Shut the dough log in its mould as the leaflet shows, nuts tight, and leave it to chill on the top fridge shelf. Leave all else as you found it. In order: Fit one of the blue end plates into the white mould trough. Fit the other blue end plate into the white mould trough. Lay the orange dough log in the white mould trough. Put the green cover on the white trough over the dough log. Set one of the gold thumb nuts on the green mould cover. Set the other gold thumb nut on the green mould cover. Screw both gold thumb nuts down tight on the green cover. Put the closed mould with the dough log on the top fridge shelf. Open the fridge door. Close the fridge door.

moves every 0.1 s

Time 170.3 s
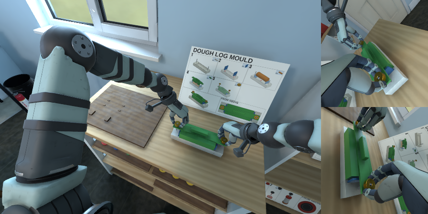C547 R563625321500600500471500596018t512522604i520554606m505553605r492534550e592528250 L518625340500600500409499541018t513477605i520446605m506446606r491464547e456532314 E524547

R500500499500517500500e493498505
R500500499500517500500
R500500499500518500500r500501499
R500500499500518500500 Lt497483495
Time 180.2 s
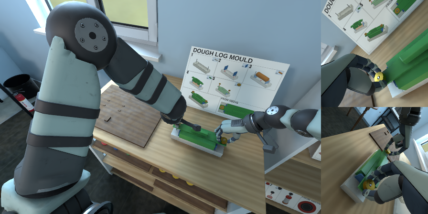C547 R563624321500600500409500541019t512521604i520553606m505552605r491536547e594535256 L517625340500600500474500403017t515477604i520446605m504447605r491464547e472521301 E524547

L500499499500506500500
L500499499500507500500t494482493
L499499499500507500500
L499499499500506500500
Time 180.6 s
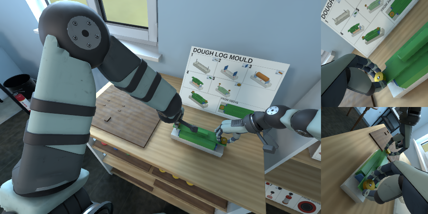C547 R563624321500600500409500541019t512521604i520553606m505552605r491536547e594535256 L517625340500600500465500406017t515477604i520446605m504447605r491464547e469521303 E524547

Ri498491497m500495498r500501500 L500499499500506500500
L500499499500506500500t493482493
L499499499500499500500
hold
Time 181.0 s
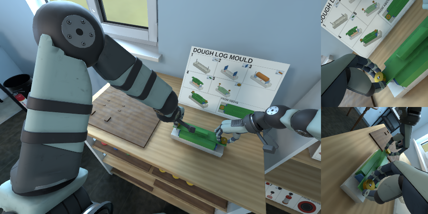C547 R563624321500600500409500541019t512521604i520553605m505552605r491537547e594535255 L518625340500600500461500408018t513477604i520446605m504447605r491464547e467521303 E524547

hold
hold
hold
L499499499500507500500
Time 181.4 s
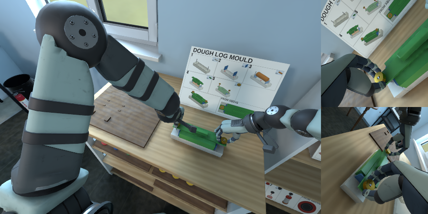C547 R562624321500600500409500541019t512521604i520553605m505552605r491537547e594535256 L517625340500600500461500408018t513477604i520446605m504447605r491464547e468521303 E524547

L499499499500514500500
Rt502514496i499490497 L499499499500517500500
Ri499491497m500496498 L500499499500517500500
L500499498500517500500t501484495i499513496m501506498
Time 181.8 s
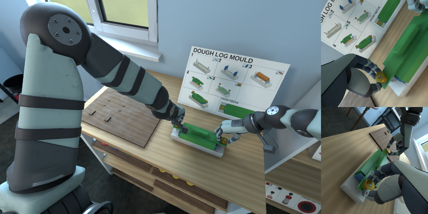C547 R563625321500600500409500541019t512520604i520552605m505551605r491537547e594535255 L517625341500600500441500419012t504473602i520446605m505450604r491464547e461522305 E524547

Rt502515496i498491497 L501499498500516500500t506486497i498513496
Rt503518495m500495498 L501499498500510500500
Rt503520494i498490496 Lt510486496i498510497m499504498
Rt503521494i498489496m500494498 Li499511497m499504498
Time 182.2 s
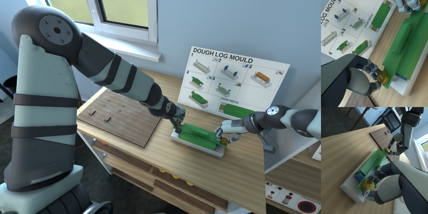C547 R563625321500600500409500541018t512520604i520552605m505551605r491537547e594535255 L517625341500600501432500427006t504470602i519448605m505455602r491464547e456523307 E524547

Lt510486496
L500499499500500500500t509485496
hold
Lt509485495i497513496m500503500
hold
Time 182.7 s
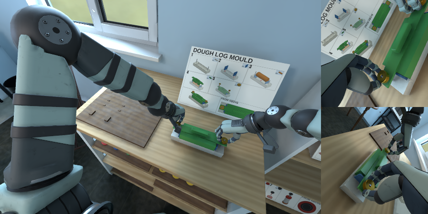C547 R563625321500600500409500541018t512520604i519552605m505551605r491537547e594535256 L517624341500600501431500427003t505469602i520448606m505457602r491464547e455523307 E524547

Lt507487496i498512496m500502500
L502500498t503494499i500505499m500500499
L503500497t500500499i501500500m500499500
Lt501500500i500499500m500498500
L502500497499500499500t501500500i500499500m500498500
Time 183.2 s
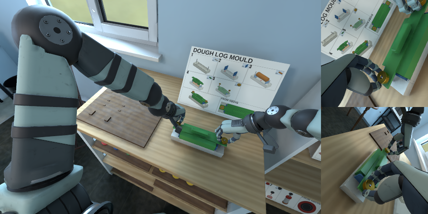C547 R563625321500600500409500541018t512520604i519552605m505551605r491537547e594535256 L517624341499600501431500427006t504472602i521447606m505457601r491464547e456523307 E524547

Lt502500500i500498500m500498500
L501499497500498500500t502501500i500497499m500496500
L501499497500484500500t504506500i499494499m500490501r500501502
Rm500496498 L502500498499465499500t507512502i499492500m500483503r500501504
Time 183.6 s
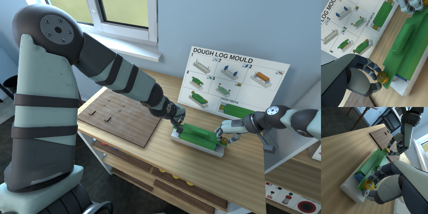C547 R563625321500600500409500541018t512520604i519552605m505551605r491537547e594535255 L517624340500600500438500421013t504474602i521444605m505452602r491464547e459522306 E524547

L502500498500455499500t510513502r500502505
L502499498501453500500t511510501i500497500m501492502r500501505
Rt503516496i499491497m500497499 L500499499501467500500r500501504
Rt503514496i499491497m500497499 Lt501499500
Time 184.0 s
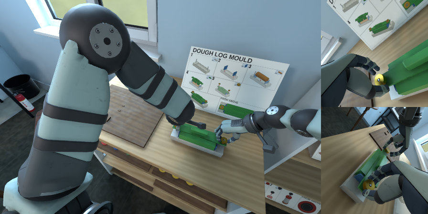C547 R562625321500600500409500541018t512521604i519552605m505552605r491537547e593535256 L517624340500600500489500401036t515487604i520438606m505438604r491466553e478521299 E524547

L498500500500497500500t497497501r500500502
hold
Rt502515496 Lt498498500
Rt503518495i498490497m500495499 L499499499t499498500i500502500
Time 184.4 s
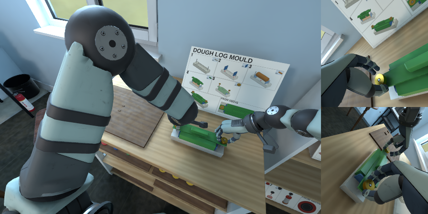C547 R563625321500600500409500541019t512520604i520552605m505552605r491537547e594535256 L517625340500600500495500400034t513485605i520438605m506438605r491466556e479522299 E524547

Rt502514496i499491497m500497499 L499499497t500495500i500505500m500503501
L499499495t500494500i500506500m500504501
L499499495t500494500i500506500m500505501
Lt500494500i500506500m500506500
